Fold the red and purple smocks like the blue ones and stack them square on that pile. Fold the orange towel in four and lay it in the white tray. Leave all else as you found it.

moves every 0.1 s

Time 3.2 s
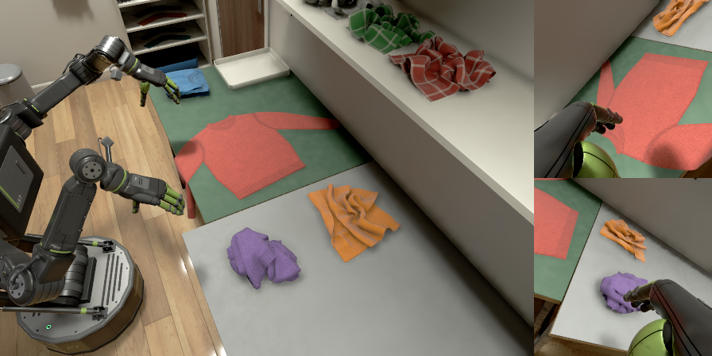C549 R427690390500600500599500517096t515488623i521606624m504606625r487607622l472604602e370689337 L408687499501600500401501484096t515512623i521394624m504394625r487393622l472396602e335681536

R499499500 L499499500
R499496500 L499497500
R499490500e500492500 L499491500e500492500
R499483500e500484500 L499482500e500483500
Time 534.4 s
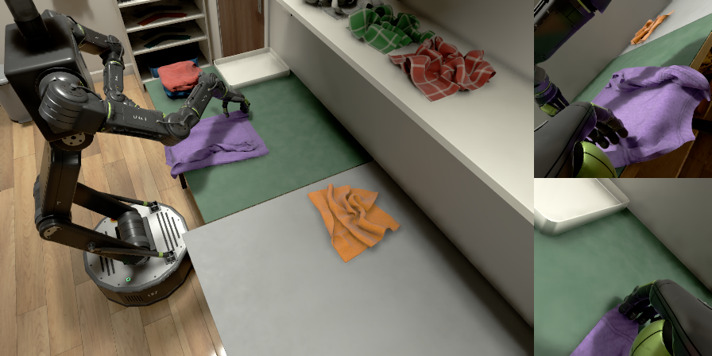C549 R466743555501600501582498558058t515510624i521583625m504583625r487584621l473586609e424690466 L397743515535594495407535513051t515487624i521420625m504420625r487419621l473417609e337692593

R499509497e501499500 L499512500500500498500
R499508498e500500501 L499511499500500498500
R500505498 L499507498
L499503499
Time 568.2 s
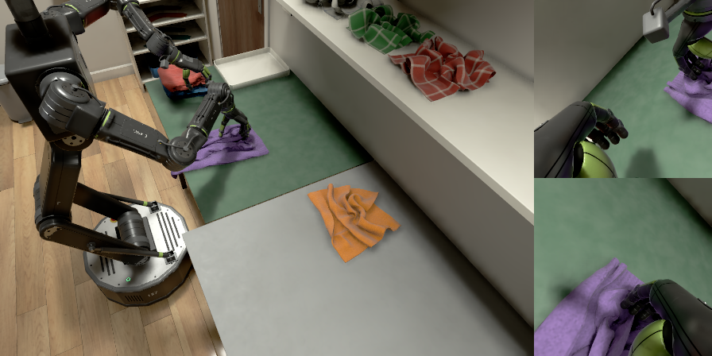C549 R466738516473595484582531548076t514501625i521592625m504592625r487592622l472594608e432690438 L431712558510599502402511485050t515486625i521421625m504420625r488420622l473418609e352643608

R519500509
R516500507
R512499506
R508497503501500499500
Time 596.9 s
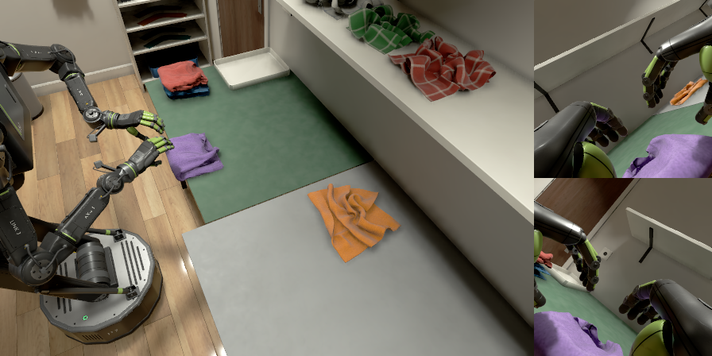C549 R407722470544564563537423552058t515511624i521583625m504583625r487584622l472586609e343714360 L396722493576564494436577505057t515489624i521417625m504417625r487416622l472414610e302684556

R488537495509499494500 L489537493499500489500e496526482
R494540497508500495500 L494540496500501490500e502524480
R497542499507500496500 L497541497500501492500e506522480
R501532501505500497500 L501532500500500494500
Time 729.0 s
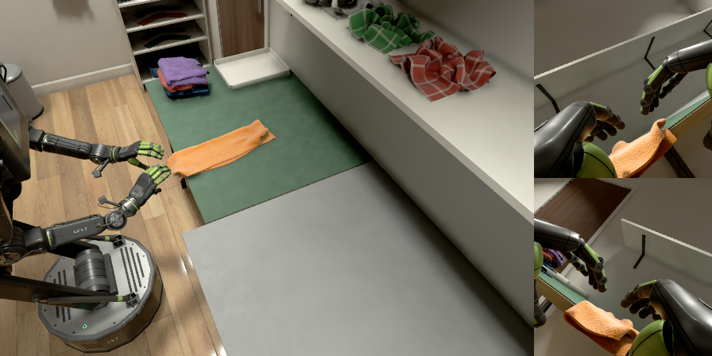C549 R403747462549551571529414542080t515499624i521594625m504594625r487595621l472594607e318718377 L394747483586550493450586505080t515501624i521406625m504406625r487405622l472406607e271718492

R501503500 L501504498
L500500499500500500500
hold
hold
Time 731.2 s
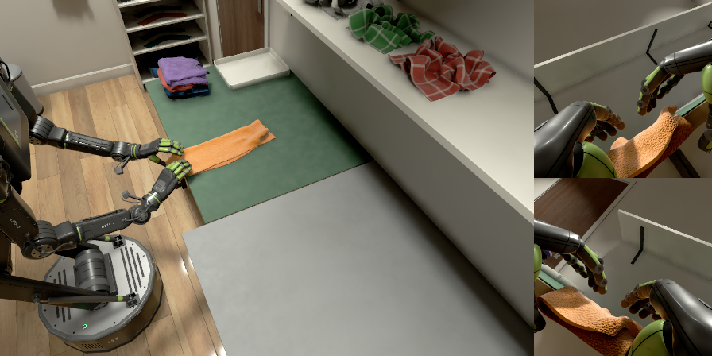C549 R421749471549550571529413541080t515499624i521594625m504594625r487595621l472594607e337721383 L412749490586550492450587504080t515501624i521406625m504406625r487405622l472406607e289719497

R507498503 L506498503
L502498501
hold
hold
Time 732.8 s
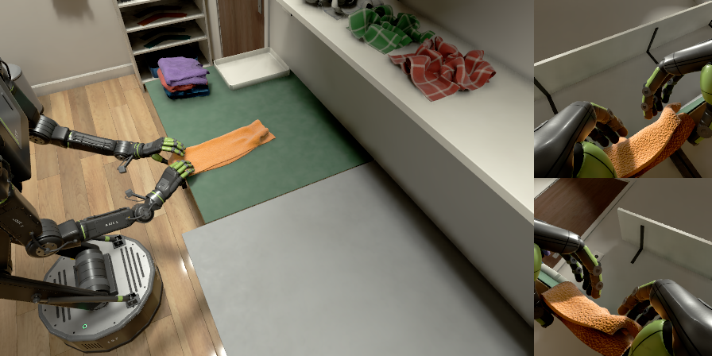C549 R423748472549550571529413541052t515513624i521580625m504581625r487580621l473580609e339721384 L414749491586550493450587504055t515490624i521419625m504419625r487417622l473419609e291719498

Rt500504500i500495500m500495500r500495500l500495500 Lt500496500i500505500m500505500r500505500l500504500
Rt499504500i500495500m500495500r500495500l500495500 Lt500496500i500505500m500505500r500505500l500504500
Rt499504500i500495500m500495500r500495500l500495500 Lt500496500i500505500m500505500r500505500l500504500
Rt500504500i500495500m500495500r500495500l500495500 Lt500496500i500505500m500505500r500505500l500504500
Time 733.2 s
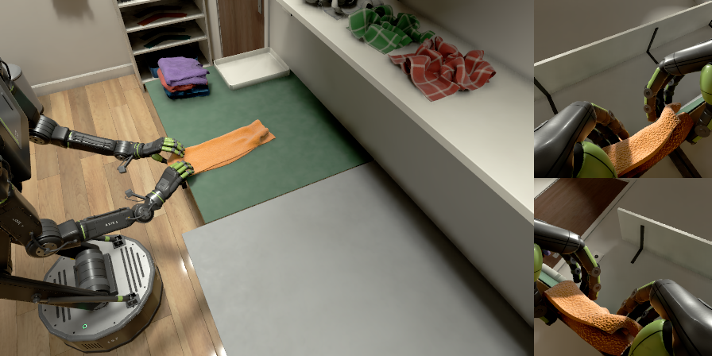C549 R423749472549550571529413541043t515516624i521574625m504575625r487574621l472573609e339721384 L414749491586550493450587504045t515485624i521425625m504426625r488423622l472424609e291719498

Rt500505500i500495500m500495500r500495500l500495500 Lt500495500i500505500m500505500r500505500l500504500
Ri500495500m500495500r500495500l500495500 Lt500495500i500505500m500505500r500506500l500505500
Rt500505500i500495500m500495500r500495500l500495500 Lt500495500i500505500m500505500r500506500l500505500
Rt499500500i500495500m500495500r500495500l500495500 Lt500501500i500505500m500505500r500506500l500505500
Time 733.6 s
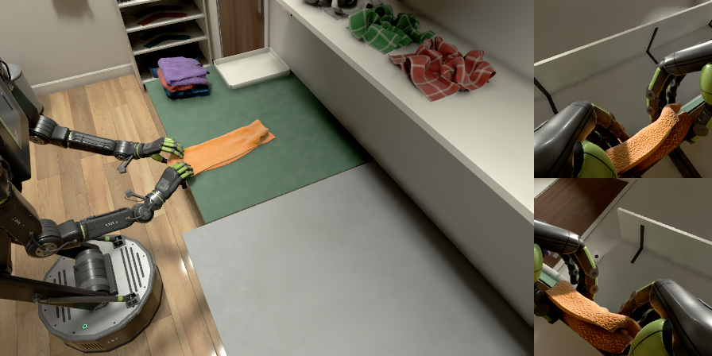C549 R423749472549550571529414541036t515517625i521568626m504568625r487567621l472567609e339721384 L414749491586550493450587504035t515482625i521431626m504432625r488430622l472430609e291719498

Ri500495500m500495500r500495500l500495500 Li500506500m500505500r500506500l500505500
Ri500494500m500495500r500495500l500495500 Li500506500m500505500r500506500l500505500
Rt500501500i500494500m500495500r500495500l500495500 Li500506500m500506500r500506499l500505500
Ri500494500m500494500r500495500l500495500 Li500507500m500506500r500506499l500506500
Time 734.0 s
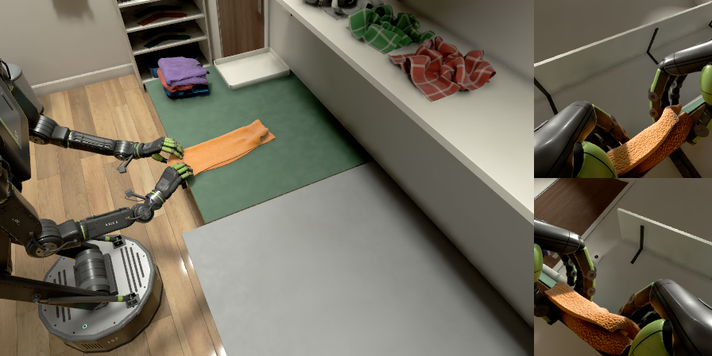C549 R423748472549550571529413541032t515516625i521562626m504563626r487562622l472561609e339721384 L414748491586550493450587504033t515484625i521436626m504436626r487436622l472436609e291719498

Ri500493500m500494500r500495500l500495500 Li500507499m500507499r500506499l500506500
Ri500492499m500493499r500495500l500495500 Li500509499m500508499r500505500l500506500
Ri500491499m500492499r500494500l500495500 Li500509499m500508499r500505500l500506500
Ri500494499m500492499r500494499l500495500 Li500507499m500503499r500506500l500506500
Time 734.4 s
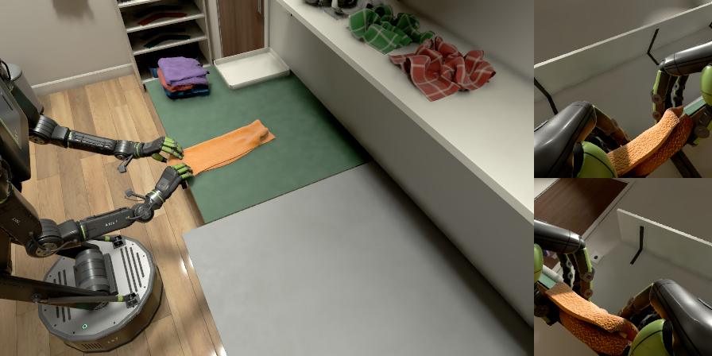C549 R423748472550550571528413541029t516514625i521558627m503559627r487557623l472554609e339721384 L414748491587549492451587504030t515486625i521441627m503440627r487441622l472444609e291719498

Ri500496498m500492498r500493499l500495500 Lt500484498i500509497m501506497r500509499
Rt500511499i499492498m501495498r500491499 Lt501474495i499513495m501509496l501503500
Rt500521496i499487496m501493496 Lt502468492i499518493m501511495r501508497
Rt501530493i498482494m501491495r502494497 Ll500502500
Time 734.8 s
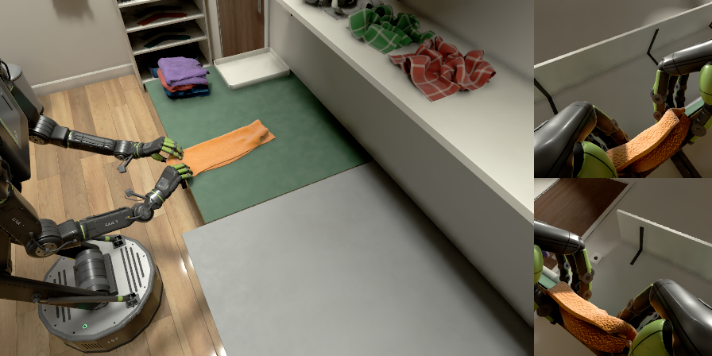C549 R423747472550549571528413541024t516517625i521556627m504557627r486553624l472550609e339721384 L414748491587549493451587504023t516480625i521442626m504441626r487444623l473448610e291719498

Rt501533491i498481492m501489495r502492497l501499500 Lt501470492i499518493m500511496
Li498519493m500512496r501507497l500502500
Rt502533491i500480492m501489495r501493497 Lt501469491m501513495l500502500
R500503498t502534491i503480493m500488496r502493497 Lt502467491i499521493m501514495
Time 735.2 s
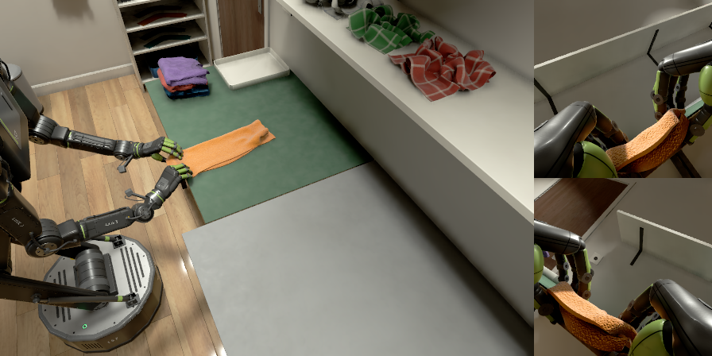C549 R423747472550549571528413540022t517517625i524553626m505555626r487552623l473549609e339721384 L414748491587549492451587505022t516481625i520443627m504443627r486444623l472450610e291719498

R499502498t502535490 L499502500
R497502499i495481492m500489495 L498502499i498521492
R499501498t502537490i499480492m502487495 L497502498t501464489m501513494r501505498
R498500498t502538490 L497501497m501513495
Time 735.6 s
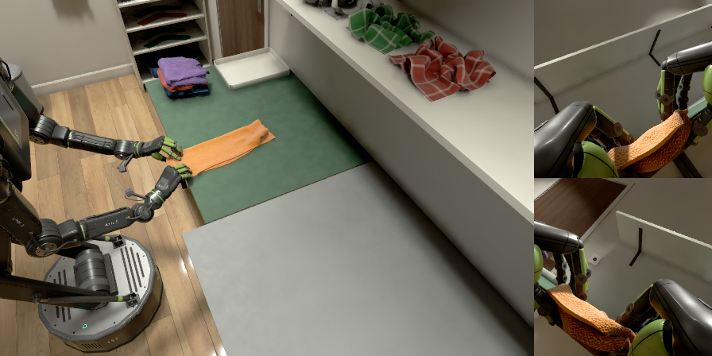C549 R423747472550548572528413540021t517516625i522551626m504552627r488550622l473549609e338721384 L414747492587548493452588504021t519483625i528447626m504446627r487447622l472451610e291719498

R497500498t501539489
R496500498t501541489m501488495 L496501496i491517493
R495499498 L495500496t500461489m501513494
R495499497 L495499496t500460489i491518493
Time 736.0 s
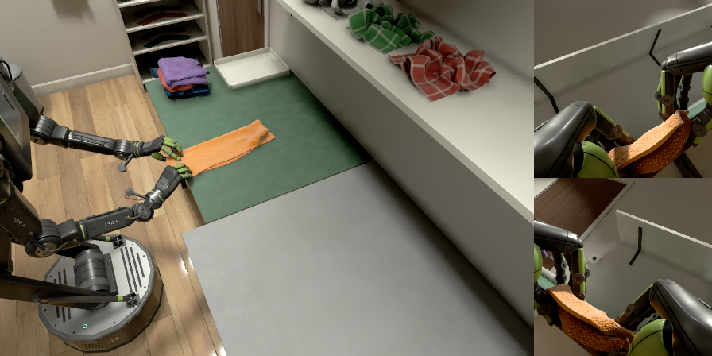C549 R423747472550549571528413540021t517515626i523550626m506552627r488550622l473549609e338721383 L414747492587548493452587504020t518484626i528449626m503447627r487448621l472451610e291719498

R494498497m499488494 L495499496m502514494
R494497497 L495498496t501459488
R494496497 L495497498t502459488i496518492
R494495496t501542488 L494496497
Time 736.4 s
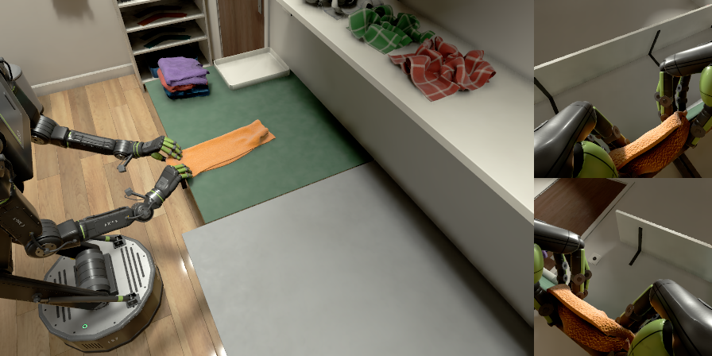C549 R423746472550549571528413540020t517515626i523550625m504551627r488550622l473549609e337721383 L414746491587549492452587504020t517484626i522449626m507448627r487448621l472451610e290719497

R493495496 Lm498513494
R493494496 L493495497
R493493496 L493494497
R493493496 L495497499
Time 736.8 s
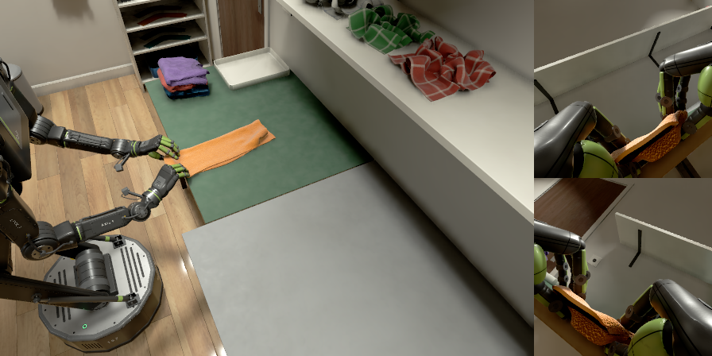C549 R421744471550549572528413540001t519529624i522546624m504546625r488547621l473549609e336721382 L412744490587549492451587504003t519469624i522451625m504451626r488450621l472451610e288719497

Ri497488494 L499501500
R502500499 L500500501
R501499498t499528490m501494497
R499498498 L498499500
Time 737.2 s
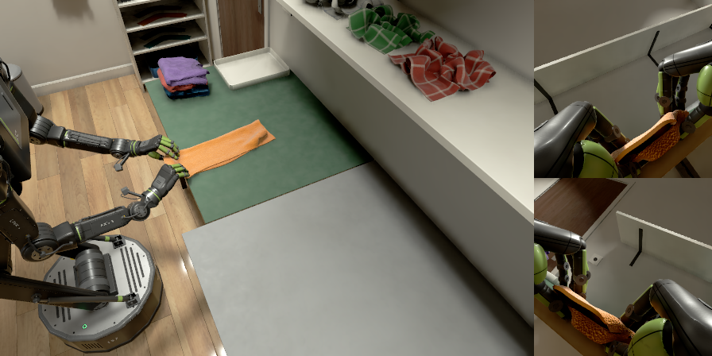C549 R421744471549550571529413541001t519530624i522547625m505546625r488546620l473549609e336721381 L412744490586550492451587504003t519469624i522451625m504452626r488450620l472451610e288719498

R498497498 L497498500
R498496498 L497498500
L498498500
R499497498 L498498500
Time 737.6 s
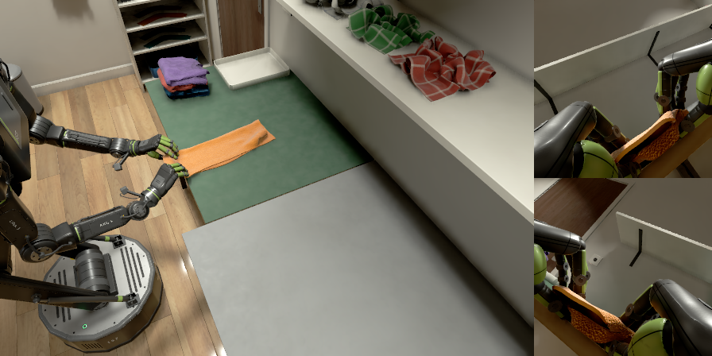C549 R420743471549550571529413541001t519531624i522547625m505546625r488546620l473549609e336721380 L412743490586550492450587504003t519469624i522451625m504452626r488450620l472451610e287719498

R498497498 L497497500
hold
hold
L499499500
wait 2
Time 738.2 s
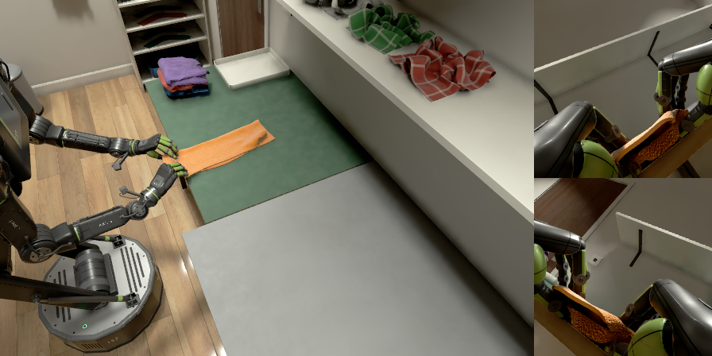C549 R420743471549550571529413541001t519531624i522547625m505546625r488546620l473549609e336721379 L411743490586550492450587504003t519469624i522451625m504452626r488450620l472451610e287719498

R494497496 L493497497
R487495492499500500500 L487495494500500501500
R480492489498500501500 L480492491501500502500
R476490487498500501500 L475490488501500503500
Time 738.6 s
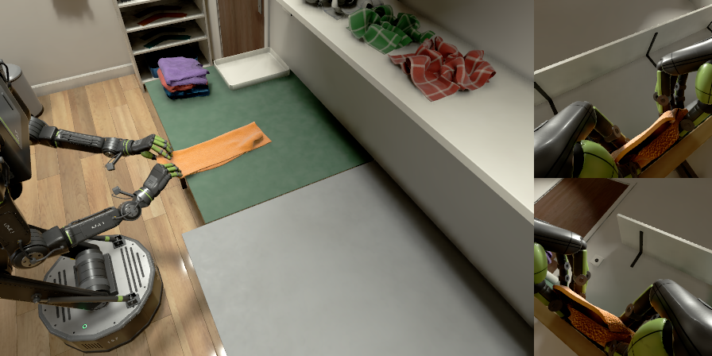C549 R414741468549552570530414542001t519531624i522547625m505546625r488546620l473549609e332720375 L405741487585552493448585505003t519469624i522451625m504452626r488450620l472451610e281719497

R475489486498500501500 L474489487500500503500
R474489486498500502500 L474489488500500502500
R475488486498500502500 L475488488501500502500
R476487486497500501500 L476487488501500503500
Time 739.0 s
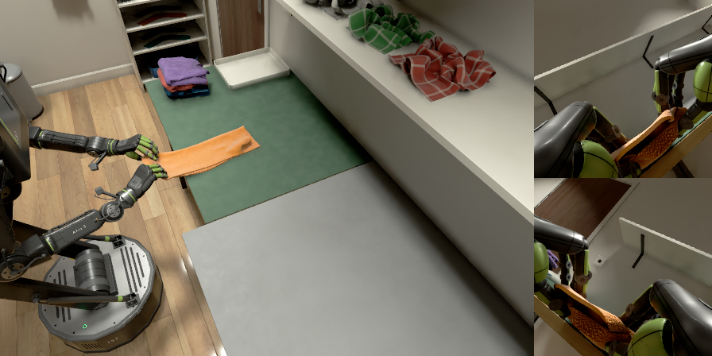C549 R403736462547555569532417545001t519531624i522547625m505546625r488546620l473549609e324718365 L394736481583555493445583505003t519469624i522451625m504452626r488450620l472451610e269717493

R477486486497500501500 L476486488500500503500
R477485487498500502500 L476485489500500503500
R478485488498501502500 L477484489501500503500
R478484488497500502500 L477484490501500503500
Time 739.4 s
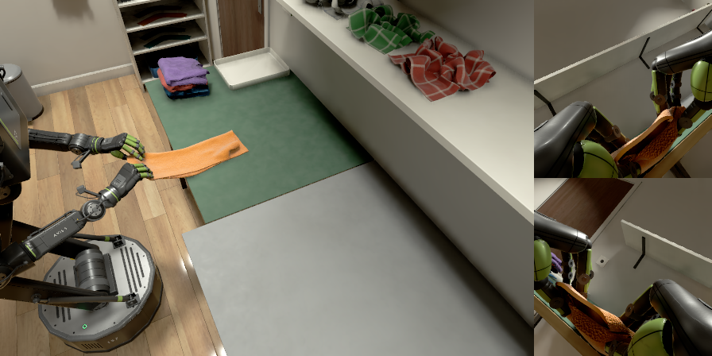C549 R393730457546559566534419548001t519531624i522547625m505546625r488546620l473549609e318714355 L384730476580559493441581505003t519469624i522451625m504452626r488450620l472451610e258714490

R478482487497500502500 L478483490500500503500
R479482488497500502500 L479482490500500503500
R482483489497500501500 L481482492501500503500
R485485491498500501500 L484484493501500503500
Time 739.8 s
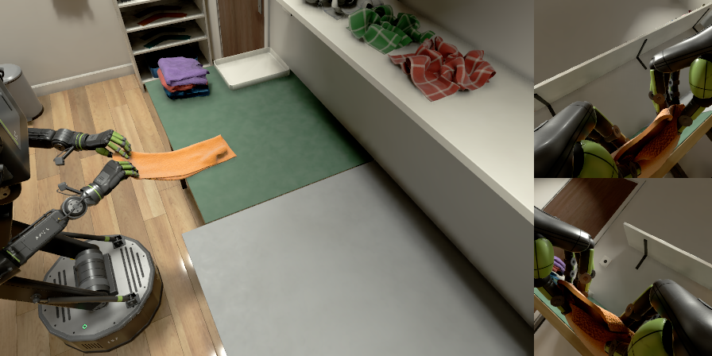C549 R384723452544563564536422551001t519531624i522547625m505546625r488546620l473549609e316708345 L375723471578563493438578506003t519469624i522451625m504452626r488450620l472451610e249709487

R489488493498500501500 L488488495
R493492495 L492492498500500502500
R497496497 L496495500
L499498501
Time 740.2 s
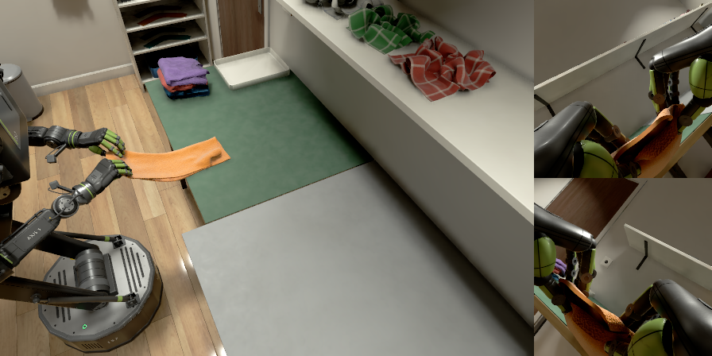C549 R380720450544564563537423552001t519531624i522547625m505546625r488546620l473549609e315706341 L372720470576564493436577505003t519469625i522451625m504452626r488450620l472451610e245707485

hold
hold
hold
R505491501498501501500 L503492503501500501500
R509482503497501502500 L507483505501500502500
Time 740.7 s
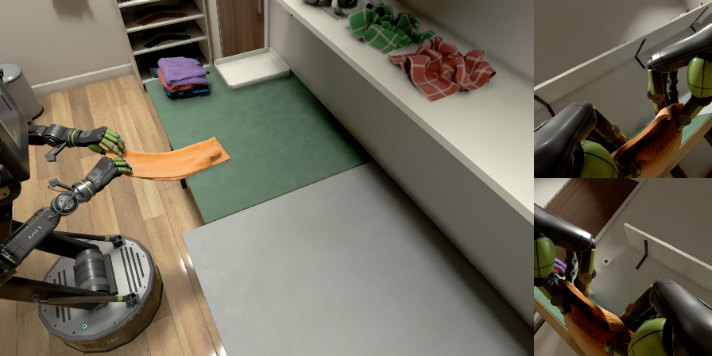C549 R381718451544565562538424553001t519531624i522547625m505546625r488546620l473549609e318706340 L372718470576565493435576506003t519469625i522451625m504452626r488450620l472451610e246707485

R514474506496500502500e557503489 L513475508501500504500
R518470508495500503500e568503495 L518469510501500506500
R520471509494500504500e565502504 L519470511501500507500
R521475510494500504500e558502512 L520475512501500507500
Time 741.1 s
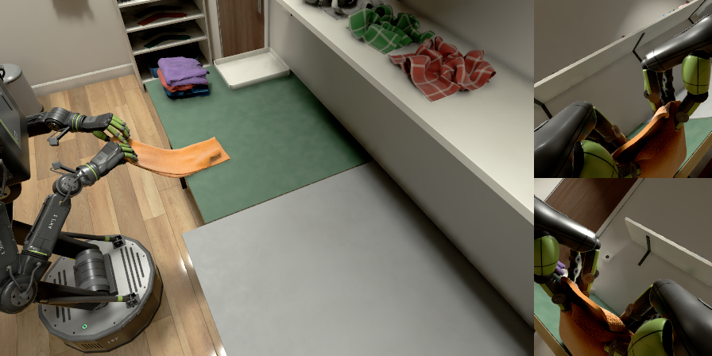C549 R389706455540571558541430558001t519531624i522547625m505546625r488546620l473549609e344708339 L380706474570571494429570506002t519469625i522451625m504453626r488450620l472451610e256712490

R522482511493500503500e552501517 L521482513501500507500
R524488512493500504500e548499520 L523487514501500508500
R527491513493500504500e545496522 L526490516502499508500
R530492514492501504500e543494525 L529492517502499509500
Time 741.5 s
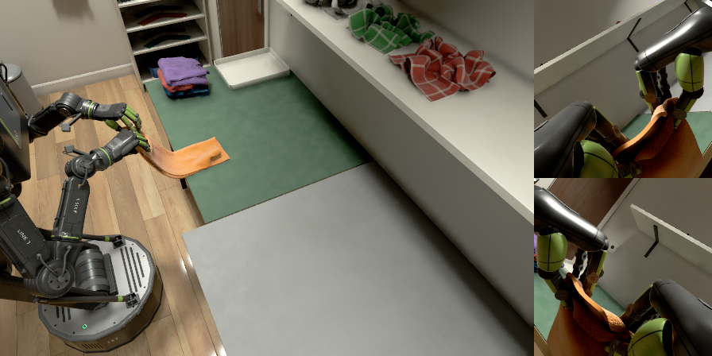C549 R399702460535579551545438564000t519531624i522547625m505546625r488546620l473549609e364708348 L390702479561579495421561506002t519469625i522451625m504453626r488450620l472451610e276718497

R532493515492501505500 L531493518501498509500
R533494516492501505500 L531493519501498509500
R534494516491501505500 L531494520502498510500
R534494516491501505500 L531495520502498510500
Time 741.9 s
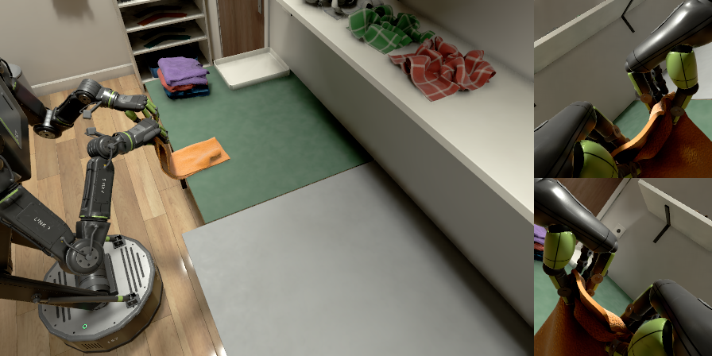C549 R413700468528587541551450570000t519531624i522547625m505546625r488546620l473549609e381704360 L404700486550587497413550505002t519469625i522451625m504453626r488450620l472451610e298717503

R532495514491501505500 L530496519502498510500
R531497514492501505500 L528497518502498510500
R530501513492501505500 L527501518501498510500e535481520
R529505512491501505500 L526506518501497510500e531479522
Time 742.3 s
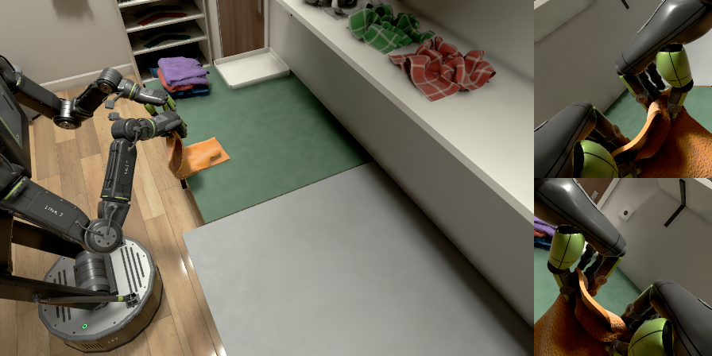C549 R425700475520593530555464575000t519531624i522547625m505546625r488546620l473549609e392698372 L417701493536593498407536503002t519469624i523450626m504453626r488450620l472451610e316711509

R529511513491501505500 L525511519502497511500
R529517513491501505500 L525516518501498511500t499473490e525482512
R528520511490501506500 L524520518501498511500e522480515
R526522511490501506500 L522523518502497511500e521482509
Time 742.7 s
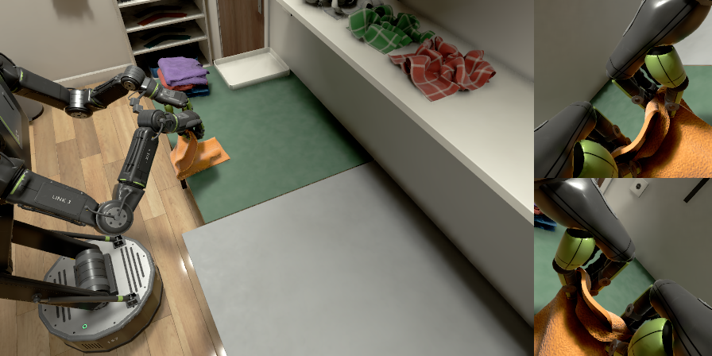C549 R437709481511598518558479579000t519531624i522548625m505546625r488546620l473549609e398693382 L428709499520598499402520500002t519468625i523450626m504453626r488450620l472451610e327702515

R524523510490501505500 L520523517502498511500t499473489e521483505
R523524508490501505500 L518524515501498511500e521480509
R521525507490501506500 L516525514501498511500e521476512
R519526506490500506500 L514526515501498511500e521478505
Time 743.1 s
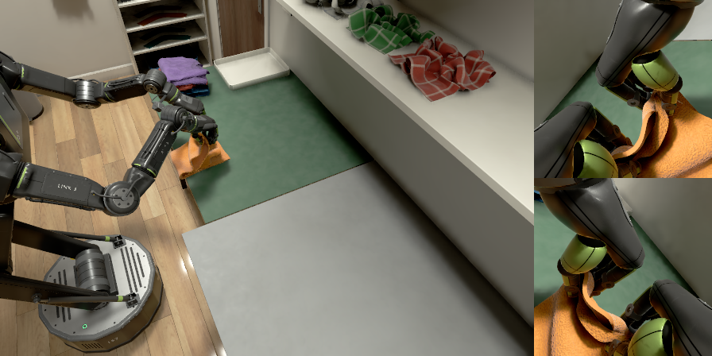C549 R445720486501600504560496580000t519532624i522548625m505546625r488546620l473549609e400688394 L436720504504600499400504498002t519468625i523450626m504453626r488450620l472451610e336694518

R516525504491499505500 L511525514501498511500e520482497
R513523502491499504500 L508524511501499510500
R510518499493500503500 L505518509502500507500
R507513497495500501500 L501513507502500505500
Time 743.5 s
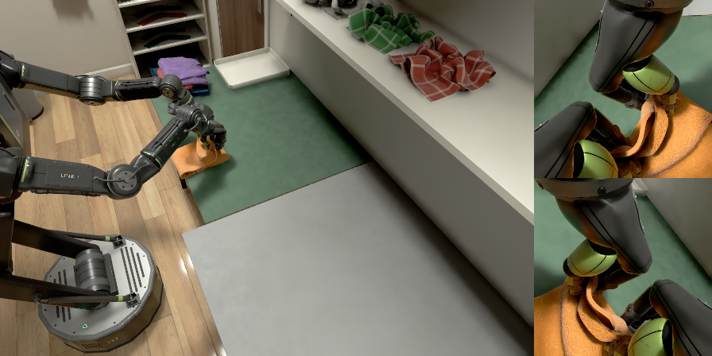C549 R449729489493600494559509580000t519532624i522548625m505547626r488546620l473549609e400683405 L440729506492600499400492497002t519468625i523450626m504453626r488450620l472451610e344688515

R505507496 L498507506
R503502495498500499500
hold
hold
hold
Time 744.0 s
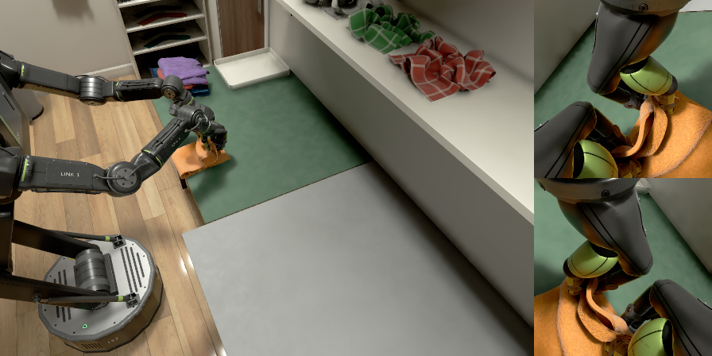C549 R449730489493600493559509581000t519532624i522548625m505547626r488546620l473549609e400683407 L440730506491600499400491497002t519468625i523450626m504453626r488450620l472451610e345688514

R500494493500499498500 L495495503501501499500
R497487492503497496500 L493488501501503496500
R493481490506496495500 L489481498501505493500
R490476489507496494500 L486476496501506491500
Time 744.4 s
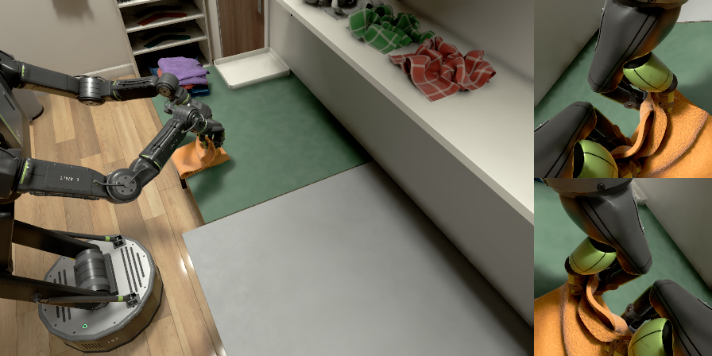C549 R447725488498600499556502583000t519532624i522548625m505547625r488546620l473549609e400685401 L438725505498600499400498501002t519468624i523450626m504453626r488450620l472451610e341690517

R487475488508496494500 L484475495501506490500
R486476489508496494500 L484476494500505490500
R485478489508498494500 L483478493500504490500
R484479488508499494500 L482479492499502490500
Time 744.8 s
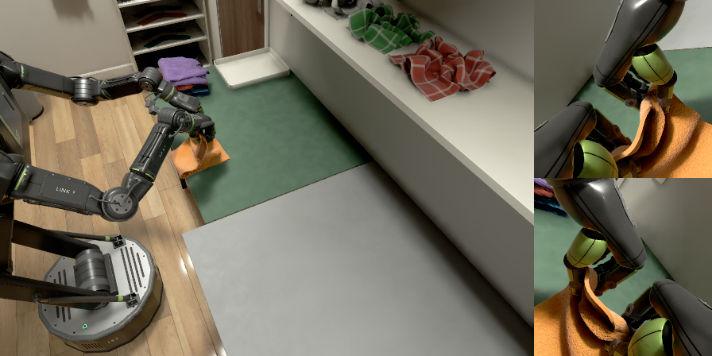C549 R441715485507599512551486585000t519532624i522548625m505547626r488546620l473549609e400690389 L433715502514599499401514508001t520467624i523449626m504453626r488450620l472451610e332695521

R481479487508500495500 L480479491499501491500
R479479486508500496500e496506476 L478479489499501491500
R478481485507500496500 L477480488499501491500
R477483485507501495500 L477482488499501492500
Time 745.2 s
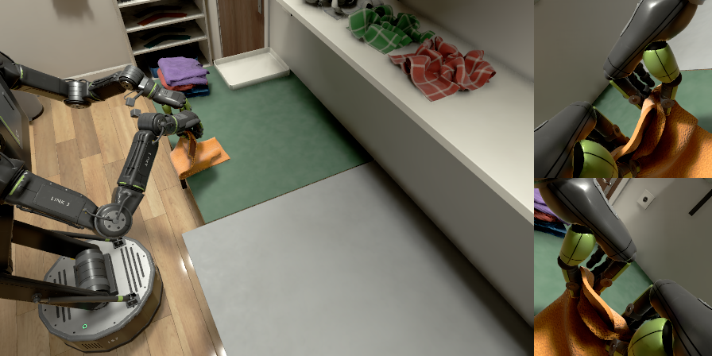C549 R433706480514596524550472582000t519532624i522548625m505547626r488546620l473549609e397693379 L424706497528596497404528509001t520467624i523449626m504453626r488450620l472451610e323699524

R476487485507501495500 L476487488499501492500
R476492485507501496500 L475492488500501492500
R476496486507500496500 L475496487499501492500
R475499486506500496500 L475499488499501492500
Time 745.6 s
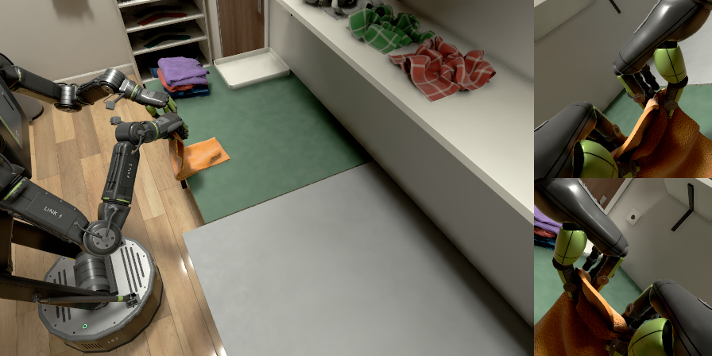C549 R423702474521592534549460578000t519532624i522548625m505547626r488546620l473549609e391699369 L414703492539592496409539510001t520467624i523449626m504453626r488450620l472451610e312704524

R474501485506501496500 L475501487499501492500
R474501486506501496500 L475501487499501493500
R476503487505500497500 L476502488499501494500
R479504489505500497500t498522492i497486494 L479504490499501495500
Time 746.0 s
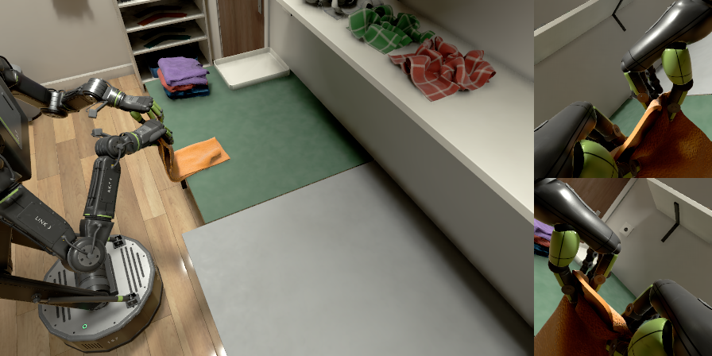C549 R412703468527587541547451573000t519533624i522549625m505547626r488546620l473549609e381704360 L404703486549587494414549510001t520466624i523448626m504452626r488450620l472451610e299709521

R484504492t498519494i497488495m499494497 L484504492500500496500t498478492i497517493m501507496
R489503494502500499500t497511497i498491497m499496498r499501500 L489503494500500497500t498481493i497516493
R494502497t498512496i500490496 L494501497t497488497i500512496m500504498r500499501
Rt498512497i500491497 Lt498488497
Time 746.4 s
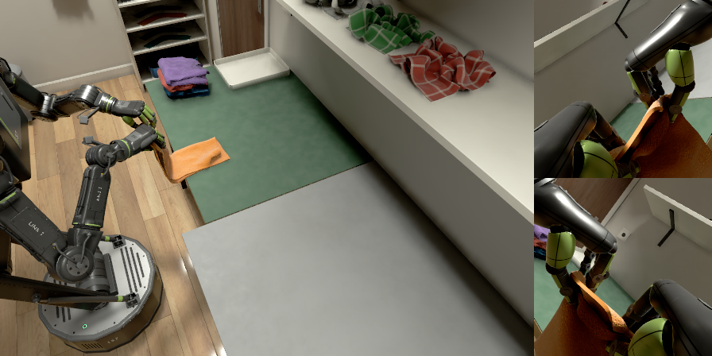C549 R407705465529585545546447571001t518531624i521549625m504547626r488547621l473549609e375706356 L399705484553585494416553510002t518468624i517448626m505453626r488450621l472451610e292711519

hold
hold
R499498499 Li498510496r500501500
L498499499
